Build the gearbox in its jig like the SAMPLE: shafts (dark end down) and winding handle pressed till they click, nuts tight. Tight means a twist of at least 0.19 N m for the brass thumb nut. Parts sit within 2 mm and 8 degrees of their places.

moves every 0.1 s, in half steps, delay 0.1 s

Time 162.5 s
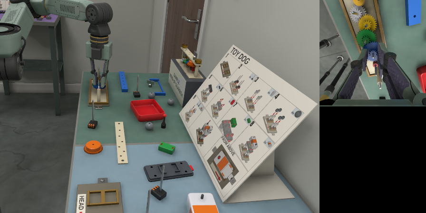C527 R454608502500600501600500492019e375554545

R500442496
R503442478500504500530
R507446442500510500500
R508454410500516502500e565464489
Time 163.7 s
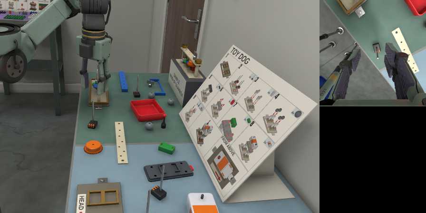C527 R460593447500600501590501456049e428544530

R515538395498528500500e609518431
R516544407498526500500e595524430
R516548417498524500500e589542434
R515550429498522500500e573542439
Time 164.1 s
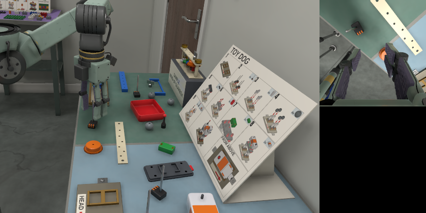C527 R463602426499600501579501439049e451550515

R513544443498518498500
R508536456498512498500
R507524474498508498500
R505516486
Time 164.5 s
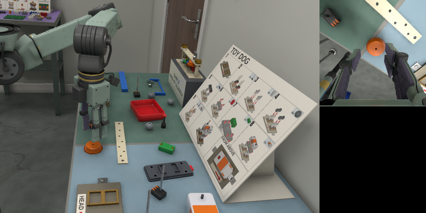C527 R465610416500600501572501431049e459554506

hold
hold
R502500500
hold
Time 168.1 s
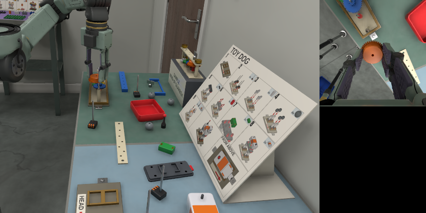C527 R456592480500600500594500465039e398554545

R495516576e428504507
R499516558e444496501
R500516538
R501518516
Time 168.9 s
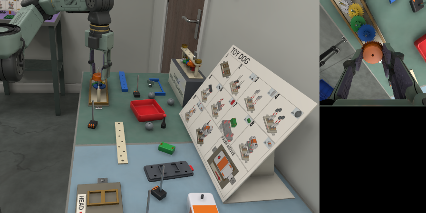C527 R455598493499600500594501466039e386557546

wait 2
R498504502
R498508504
R498510502
R500510500
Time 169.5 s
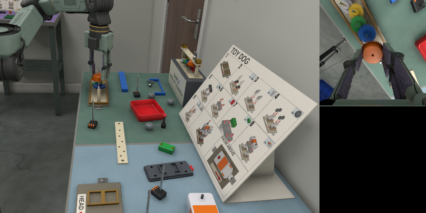C527 R455599494499600500594501466039e385558547

R500510500
R500512500
R500518500
R500524500
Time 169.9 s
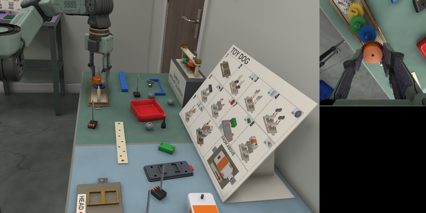C527 R455602494499600500594501466039e385559547

R500526500500500498500
R500522500
R500518500
R500514500
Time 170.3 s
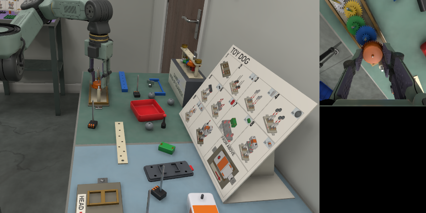C527 R455607494500600500594500466039e384561548

R500508500
hold
hold
R500500500500500500510
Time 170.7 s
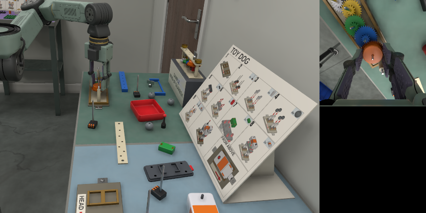C527 R455608494500600500594500466039e384561548

R500500500500500500507
hold
hold
R500496500
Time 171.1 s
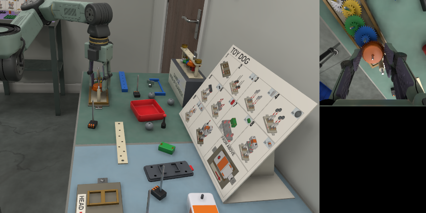C527 R455608494500600500594500466046e384562548

R500480500
R500462500
R500452492500512500500
R503452482500526500492
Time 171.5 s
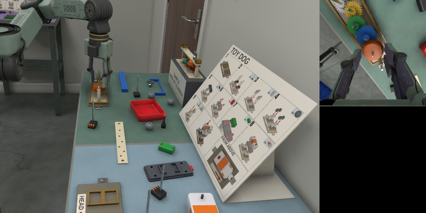C527 R455604494500600500594500466046e384559547

R508462466500546502500e530468491
R514476451500564502500e548472490
R519488441500572500500
R523492433500574500500
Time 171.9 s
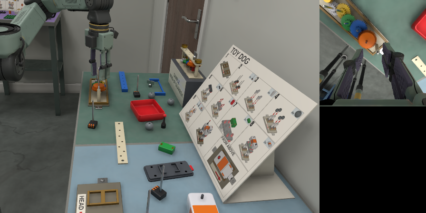C527 R457596487500600500578500438038e391554545

R525494433500570500500
R527496431498568500500
R529500427498568500500
R531502427500566500500
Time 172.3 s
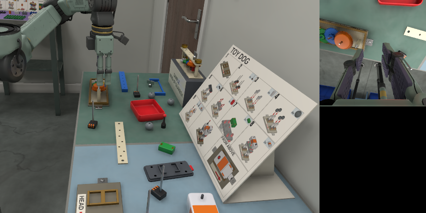C527 R463594470500600500528500404038e415555541

R533504427500566500500
R533508425498566500500e576490457
R533512431498566500500e566490457
R533514431498568498500
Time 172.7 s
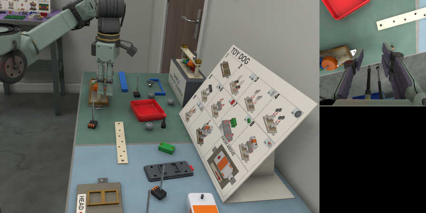C527 R470595454499600500478500402038e434554532

R531522435498568498500
R529528437500570498500
R529532443500570498500e554516456
R526536447500568500500e542506462
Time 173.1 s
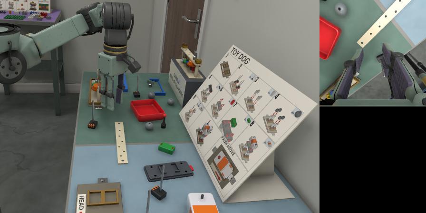C527 R477600440500600501432500427038e448558522

R524540453498564500500e535514470
R520540461498560498500e535528470
R517536469498550498500e529532477
R513530477498540500500
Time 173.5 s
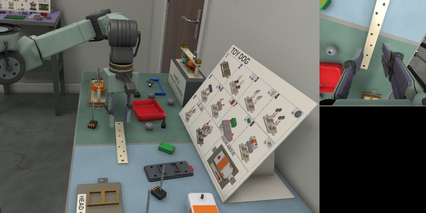C527 R482609430500600500406500465038e456563515

R507524484500528500500
R504516492500516498500
R502508496
hold
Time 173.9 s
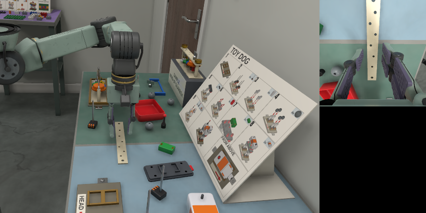C527 R483614427500600500401500483038e458566513

R500500500500500500500
hold
R498502500
R498514502
R498528502
R500530502
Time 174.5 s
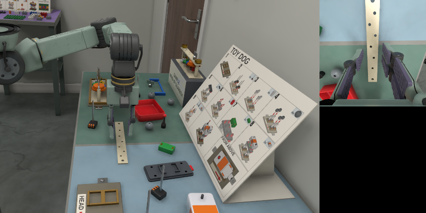C527 R483615427500600500401500483038e458566513

R500522500
R500512500
R500504500500500500462
hold
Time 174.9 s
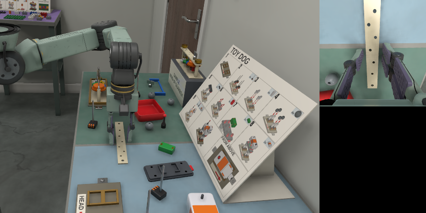C527 R483620428500600500401500483038e458569514

hold
hold
hold
hold
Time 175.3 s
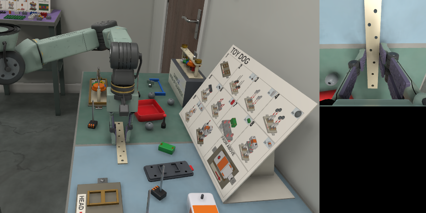C527 R483620428500600500401500483026e458569514

hold
hold
R500498500
R502486506500494500500
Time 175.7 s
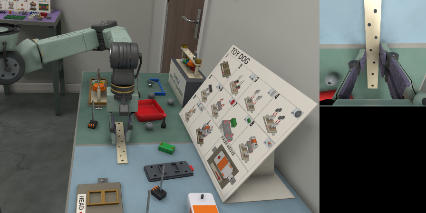C527 R483620428500600500401500483025e458569514

R503472514500484500500
R507466528500464500500
R510464542500446500500
R510462552500436502500
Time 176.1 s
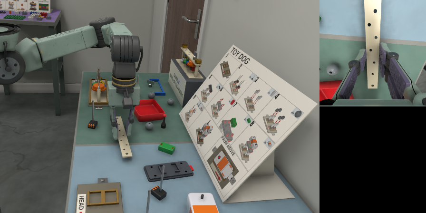C527 R484614432500600500406500465025e454564518

R509462558500432500500
R509462560500430500500
R505462560500430500500
R503464560502432500500
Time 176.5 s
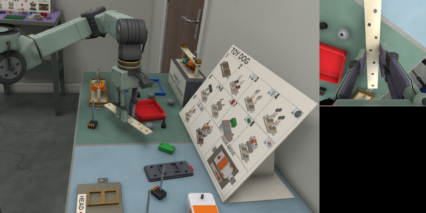C527 R486606445500600499436500423025e444557526

R501466560502432500500e453472526
R497466564500430502500
R493470564500432502500
R487470567502432500500
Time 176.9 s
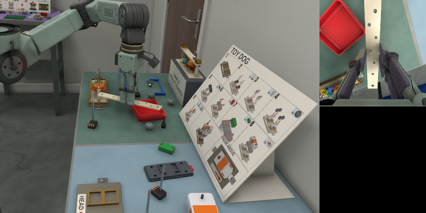C527 R486598458500600500483499401025e432551531

R479474569502434500500
R471478571500436500500
R465482570500436500500
R459488568500438500500
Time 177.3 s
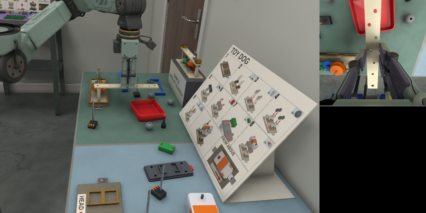C527 R481593473500600500533500406025e415545537

R457494568500438502500e419496522
R453500566500436502500e431522527
R455504562502436502500e433522523
R457508560502434502500
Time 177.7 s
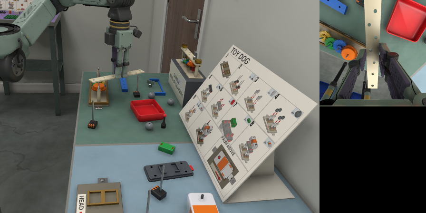C527 R471592488500600500573499432025e398548542

R461508556500432502500
R466510553500430500500
R470510549500432500500e442504501
R474510543500436500500e458522508
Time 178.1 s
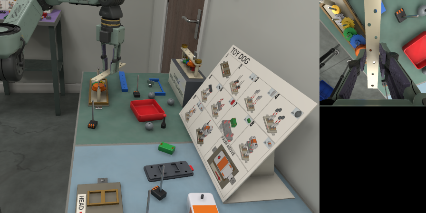C527 R463594500500600500597500477025e382546542

R478510537502446500500e466512502
R485512527502458502500
R489512518500470500500
R496516508500486500500
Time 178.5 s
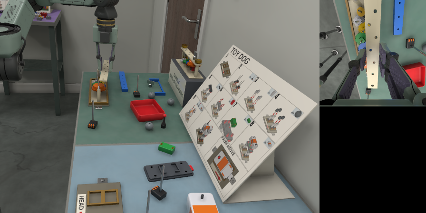C527 R458596507500600500599500514025e376548542

R498518502500496500500
R500512500
hold
hold
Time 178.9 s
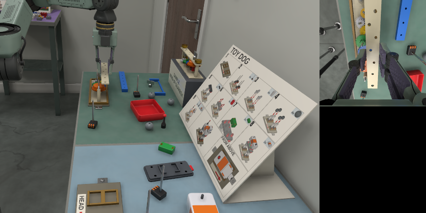C527 R458599508500600500598500519025e375548543

R492500498
R484502497
R480502497
R482502497
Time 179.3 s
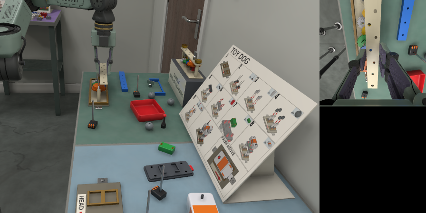C527 R456599507500600500598500518025e372549542

R484504497
R488504497
R494504498
R498508500
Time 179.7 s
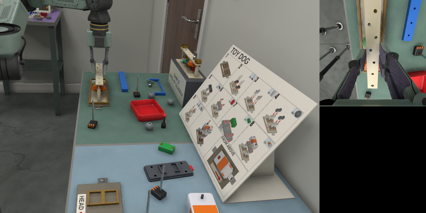C527 R453600507500600500598500518025e370549542

R500510500
R500510500
R500508500
R500508500
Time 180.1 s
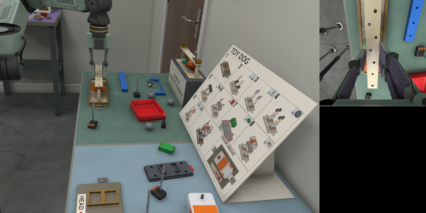C527 R453602507500600500598500518025e370550542

R500510500
R500510500
R500510500
R500508500
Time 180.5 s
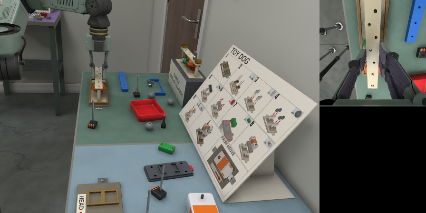C527 R452604507500600500598500518025e370551543

hold
hold
hold
R500500500500500500510
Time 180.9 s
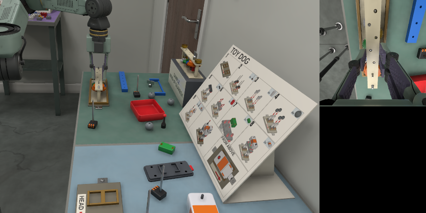C527 R453605507500600500598500518025e370551543

R500500500500500500507
hold
hold
R502490498
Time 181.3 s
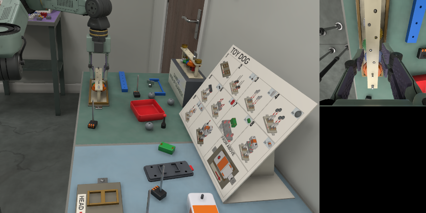C527 R453605507500600500598500518035e370551543

R504468496
R523450483500498500500
R552438462500496500500e574474499
R578442447500492500500e612482501
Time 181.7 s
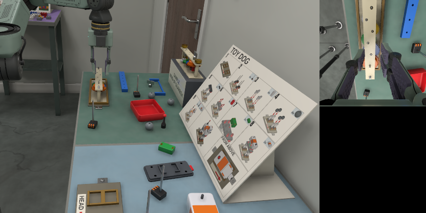C527 R458595503500600500598500520033e378546542

R597458446500486500500e623478492
R601474446500486500500e629490486
R599484444500490500500e623496480
R586492448500494500500e601492473
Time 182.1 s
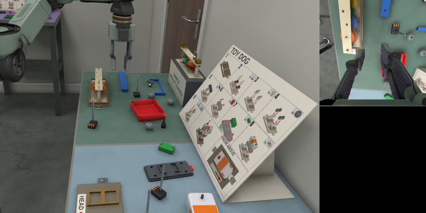C527 R476589492499600500596501528033e398544541

R570492451
R548496462
R531498473
R517498485
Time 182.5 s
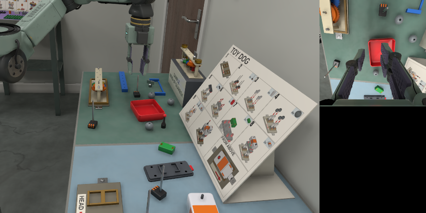C527 R490587483499600500596501529033e417541534

hold
R502500500
hold
hold
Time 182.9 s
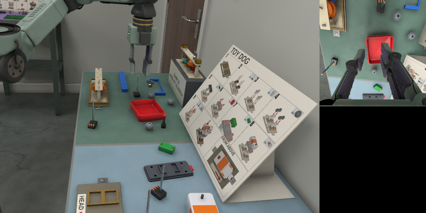C527 R492587482499600500596501529033e419541533

hold
B501502499
B503506498
B504510497
B505513497
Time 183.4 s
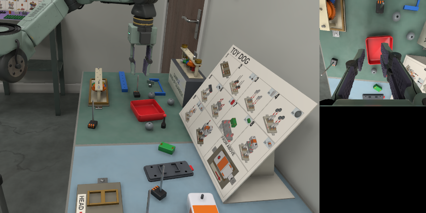C527 R492587483499600500596500529033e419541535

B507516496
B508518495
B509521494
B510524493
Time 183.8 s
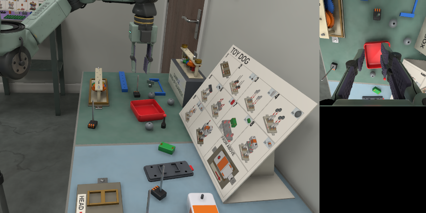C527 R492587489499600500596501528033e420541540

B511527493
B512530492
B513531491
B514534490
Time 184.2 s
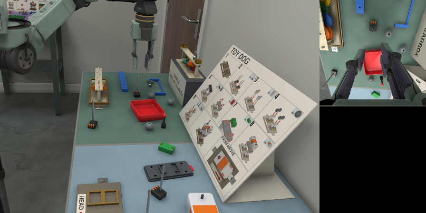C527 R492587498499600500597500526033e422541551

B515536490
B516538490
B517539490
B518541488
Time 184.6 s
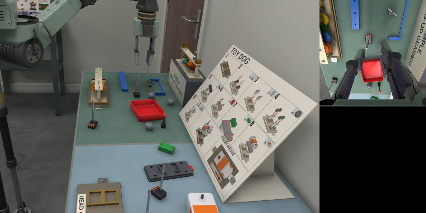C527 R494587510499600500597500523033e424541565

B518542488
B518543488
B518544488
B519544488
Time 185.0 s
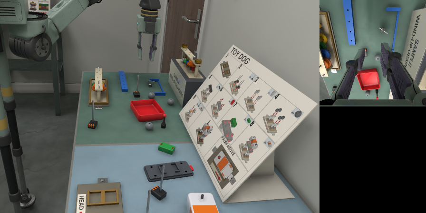C527 R496587525499600500598500519033e428541581

B519545488
B519544488
B519545487
B519545487
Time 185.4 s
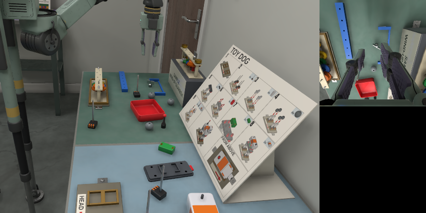C527 R499587542500600500599500515033e434541603

B519544488
B518543488
B518542488
B518542488
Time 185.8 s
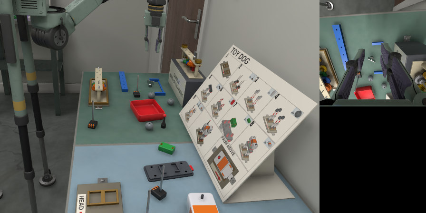C527 R502587556499600500599500511033e440541620

B517540489
B516539490
B515537490
B514534490
